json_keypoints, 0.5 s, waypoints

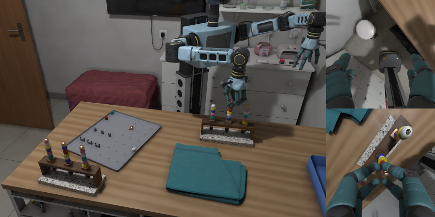R 534 -284 1042, 0 0 -100, -100 9 0, 3, tips 18 -10 131, 19 9 131, -19 10 131, -19 -10 131. L 562 184 1140, 0 0 -100, 0 -100 0, 112, tips 19 66 131, 19 -66 131, -19 -66 131, -19 66 131. Base. Camera 1245 -1132 1657, -72 47 -52, 55 84 0
{"right": {"points": [534.1, -283.6, 1162.4, 545.3, -284.9, 1042.4, 522.3, -282.7, 1042.5], "thumb": [18.3, -9.8, 130.7], "index": [18.6, 9.5, 131.0], "middle": [-18.6, 9.7, 131.0], "ring": [-18.6, -9.7, 130.8]}, "left": {"points": [561.9, 184.2, 1259.6, 561.8, 118.5, 1139.5, 561.6, 250.2, 1139.7], "thumb": [18.6, 66.1, 131.0], "index": [18.6, -66.1, 131.0], "middle": [-18.6, -66.1, 131.0], "ring": [-18.6, 66.1, 131.0]}, "base": [0.0, 0.0, 0.000]}

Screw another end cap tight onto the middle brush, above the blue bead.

{"right": {"points": [534.1, -282.9, 1162.6, 557.6, -285.2, 1042.6, 509.9, -281.0, 1042.7], "thumb": [18.3, -18.8, 130.7], "index": [18.6, 25.8, 130.9], "middle": [-18.6, 18.7, 131.0], "ring": [-18.6, -18.8, 130.8]}, "left": {"points": [561.7, 184.6, 1259.5, 561.8, 118.9, 1139.5, 561.6, 250.6, 1139.6]}, "base": [0.0, -0.1, 0.000]}
